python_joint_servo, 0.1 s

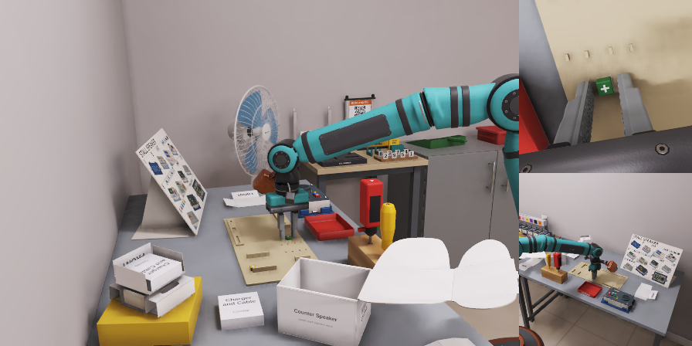R joints 34 11 98 0 70 55, 634 -393 24, 0 0 -100, 100 1 0, 24. Camera 998 720 515, -24 -94 -26, -96 26 -4
arm.servo_j([0.601, 0.197, 1.719, -0.001, 1.225, 0.964])
arm.gripper.move(0.024)

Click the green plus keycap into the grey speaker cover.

arm.servo_j([0.601, 0.199, 1.722, -0.001, 1.219, 0.962])
